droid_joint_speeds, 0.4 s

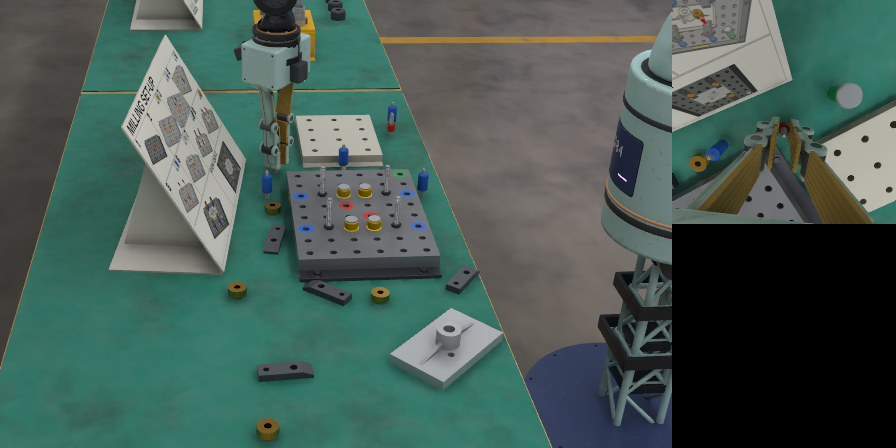R joints 8 53 103 0 25 30, 802 -114 32, 0 0 -100, -61 -79 0, 16. Torso joints 221. Camera 902 1644 904, -11 -86 -50, -99 11 3

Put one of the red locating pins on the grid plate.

[-0.01, -0.06, 0.02, 0.00, 0.04, 0.05, 1.00, 0.000]
